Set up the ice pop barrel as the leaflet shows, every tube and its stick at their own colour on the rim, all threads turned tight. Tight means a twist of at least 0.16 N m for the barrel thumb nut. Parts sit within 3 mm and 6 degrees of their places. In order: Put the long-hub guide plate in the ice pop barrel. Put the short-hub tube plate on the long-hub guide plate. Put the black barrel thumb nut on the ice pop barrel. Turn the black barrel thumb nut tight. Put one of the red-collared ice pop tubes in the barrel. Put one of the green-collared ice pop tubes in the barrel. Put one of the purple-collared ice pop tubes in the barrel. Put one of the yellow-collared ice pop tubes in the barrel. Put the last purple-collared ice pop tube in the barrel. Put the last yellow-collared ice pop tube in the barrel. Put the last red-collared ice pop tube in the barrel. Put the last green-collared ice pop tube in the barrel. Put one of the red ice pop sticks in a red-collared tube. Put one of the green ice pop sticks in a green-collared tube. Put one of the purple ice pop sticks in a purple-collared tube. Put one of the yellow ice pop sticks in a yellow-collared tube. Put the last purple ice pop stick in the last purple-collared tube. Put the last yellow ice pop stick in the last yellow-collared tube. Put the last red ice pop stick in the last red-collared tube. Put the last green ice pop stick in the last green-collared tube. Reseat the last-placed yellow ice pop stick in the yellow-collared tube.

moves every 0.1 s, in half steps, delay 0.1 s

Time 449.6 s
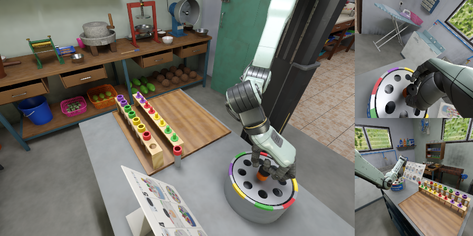C541 R568620331499600499585500447040t520526648i531586650m508586650r487548580e579589416

hold
R500500500502500500500
R500500500
hold
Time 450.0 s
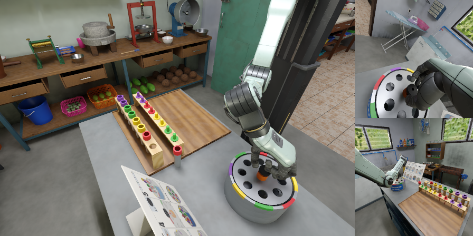C541 R568620332500600500589500454040t520526648i531586650m508586650r487548580e578587413

Rt500503500i500497500m500496500
R500500500500504500500t500504500i500496500m500495500
Rt500504500i500496500m500495500
R500500502500504500500t500504500i500496500m500495500
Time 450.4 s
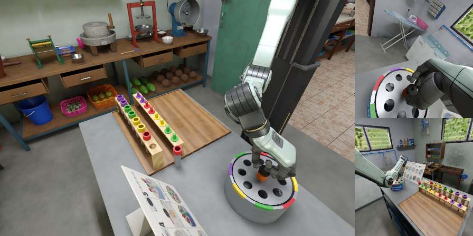C541 R568620331500600500588500452034t520529648i531583650m508582650r487548580e578587414

R500500500500506500500i500496500m500495500
Rt500499500i500496500m499500500
R500500500500506500500i500496500
R500500500500508500500i500495500m500501499
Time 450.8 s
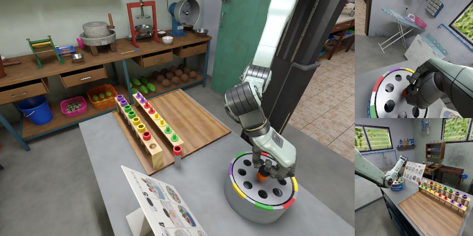C541 R568620331500600500586500450031t519530649i531578650m508581650r487548580e578588414

R500500502500512500500t500507499i500498499m500495499r500500499
R500500502500520500500t501514497i499495498m500492498r500500496
R498500500500530500500m500493498
R500500500500542500500t502514497i499494499m500493498r500500496
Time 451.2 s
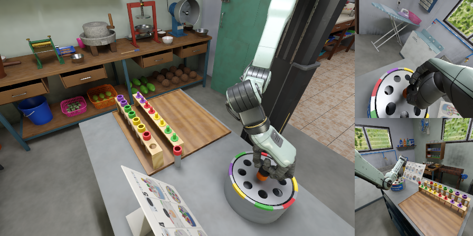C541 R568620332500600500579500439028t519531648i531577649m508579650r487548577e579590417

R500500500500558502500t502516496i499493498m500491497r500500497
R500502500500570502500t502518495i499491497m500490496r500500497
R502502500500576500500t502521495i498490497m499489496r500500497
R502500500498578500500t503523493i498489496m499488495r500501497
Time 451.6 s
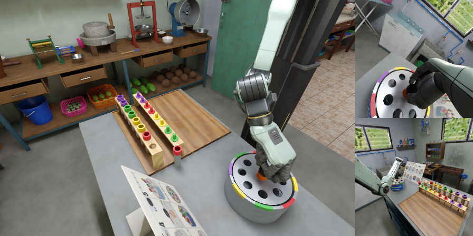C541 R568620331500600501542501409026t519532648i531577649m508579650r487548573e585596425

R502500500498576502500r500501497
R500502500500574502500r500501497
R500502500500574500500r500501497
R500500500500572502500
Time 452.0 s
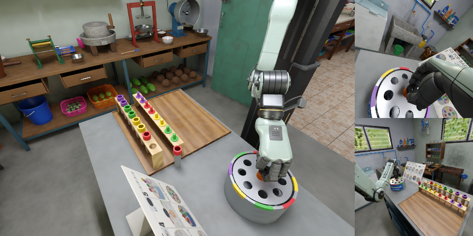C541 R568620331501600500485500401026t520533648i531577649m508579649r487550569e594601433

R502500500500570502500
R502502500500572502500r499502499
R500500500502574502500
R500500498502576500500
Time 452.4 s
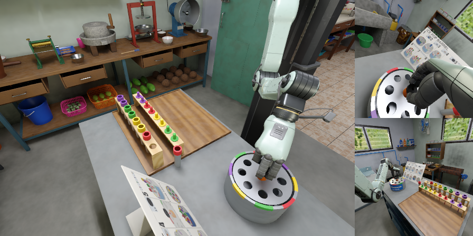C541 R568620331500600499435500424026t520533648i531577649m508579649r486551567e599601433

R500500498502578500500
R500500500502578502500
R500500500502570502500
R500500500502554502500
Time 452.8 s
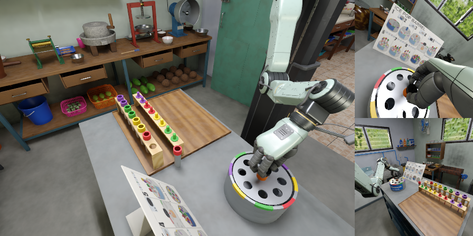C541 R568620331500600499404500474026t520533648i531577649m508579649r486552567e603597423

R500500500502536500500
R500500500500516500500
Rt501521494i498489497
Rt500515496i499493498m500491497
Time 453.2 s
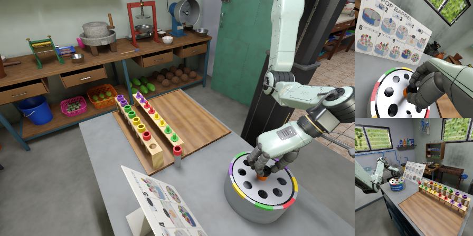C541 R568620331500600499400500496026t520533648i531577649m508579649r486552567e604594416

hold
Rt500509498i499495499m500494498
R502500500502498500500t500502500i500499500m500499500
R502500500500496500500t501500500i500501500m500501500
R502502502500496500500t500499500
R500502502500494500500i500501500
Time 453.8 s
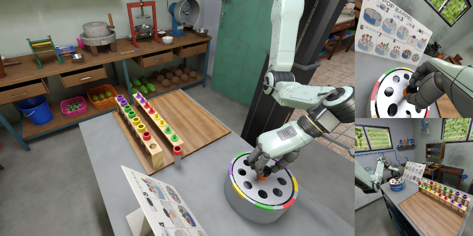C541 R568620331500600500400500494029t520531648i531578650m508580650r486552567e604594417

R500500500500490500500t499499500m500501500
R500500500500482500500t500496500i500504500m500504500
R500502500500468500500m500505500
R500500500500454500500
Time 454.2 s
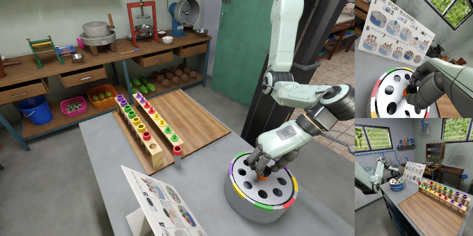C541 R568620331500600500401500486032t520530648i531580650m508582650r486552567e604595419

R500498502500442500500t500499500i500502500m500501500r500498505
R500500502498432498500i500502500r500499506
R500500502498428498500r501499506
R500500502498428500500r501499506
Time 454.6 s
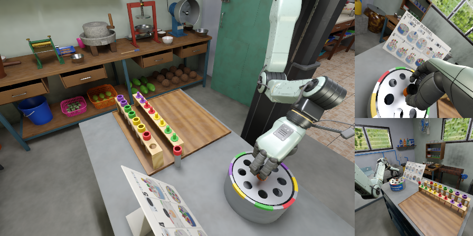C541 R569620331500600500416500445039t520527648i531584650m508586650r486551571e602599428

R500500502500430500500m501500500r500499505
R500500502500430498500r500498505
R500500502498428498500
R498500502498428498500
